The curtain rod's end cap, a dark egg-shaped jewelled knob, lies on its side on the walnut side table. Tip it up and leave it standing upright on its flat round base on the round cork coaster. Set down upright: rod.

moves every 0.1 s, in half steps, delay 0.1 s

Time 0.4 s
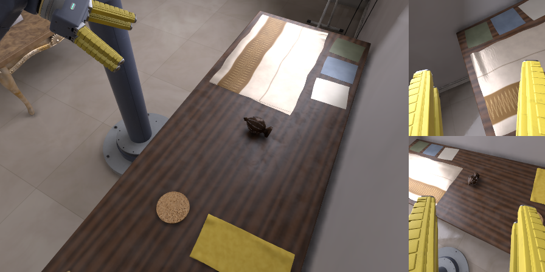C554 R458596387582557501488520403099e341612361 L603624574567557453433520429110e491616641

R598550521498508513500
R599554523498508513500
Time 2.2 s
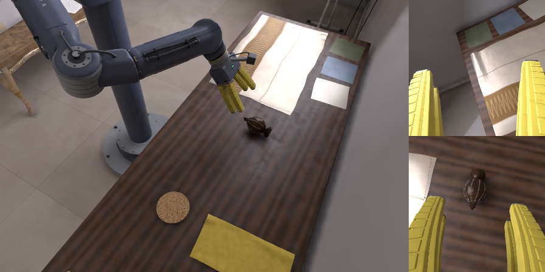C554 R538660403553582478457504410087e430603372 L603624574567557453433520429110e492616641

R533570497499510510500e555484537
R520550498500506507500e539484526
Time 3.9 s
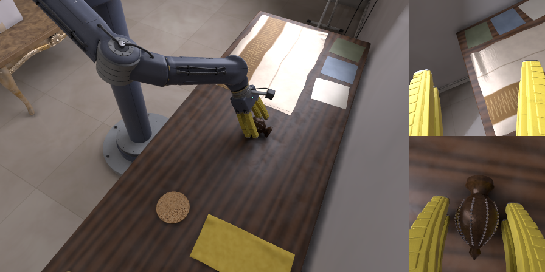C554 R552688398546585474451500413071e447609389 L603624574567557452433520429110e491616641

R499500498500500500460
R500500500500500500490
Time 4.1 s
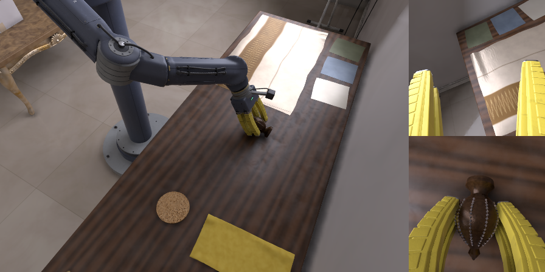C554 R552688398546585474451500413049e447609389 L603624574567557452432520429110e491616641

R500500500500500500490
R500500500500500500490
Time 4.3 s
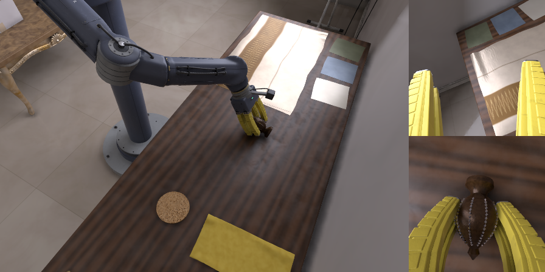C554 R552688398546585474451500413049e447609389 L603624574567557452432520429110e491616641

hold
hold
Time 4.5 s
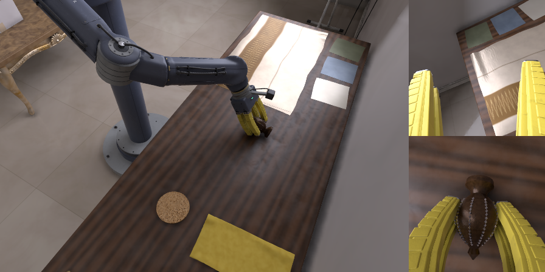C554 R552688398546585474451500413048e447609389 L603624574567557452432520429110e491616641

hold
R493482492
R485464483498498504500
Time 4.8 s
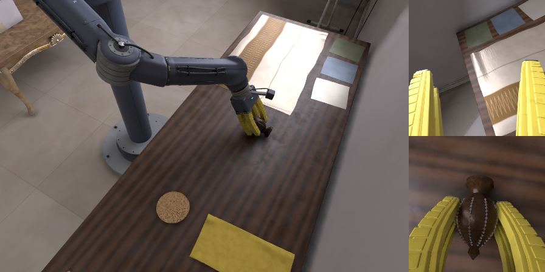C554 R552688398546585474451500413048e447609389 L603624574567557452432520429110e491616641

R473450470488494512500
R463450461480490521500
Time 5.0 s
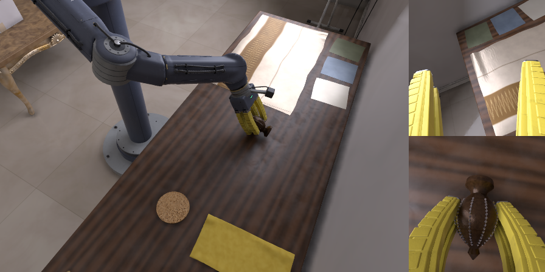C554 R550683395545585473452498412048e446607386 L603624574567557452432520429110e491616641

R452452450475488529500
R444458440476488530500
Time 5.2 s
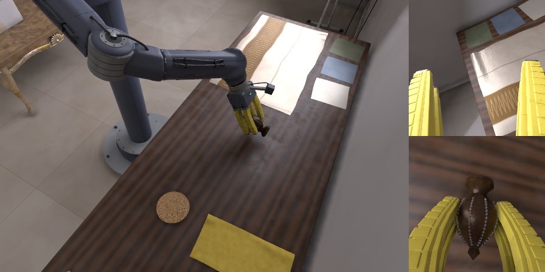C554 R546678391540586468456487411048e446601383 L603624574567557452432520429110e491616641

R437464433479488531500
R432470428479488531500
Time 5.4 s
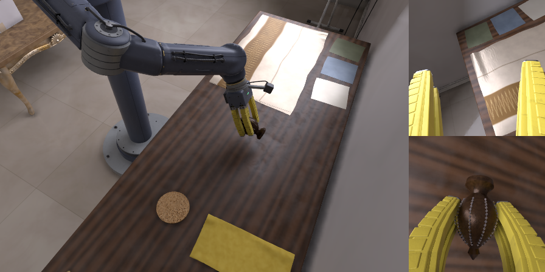C554 R540674385533587462462475411048e446594381 L603624574567557452432520429110e491616641

R430476428481488530500
R428480424481488530500
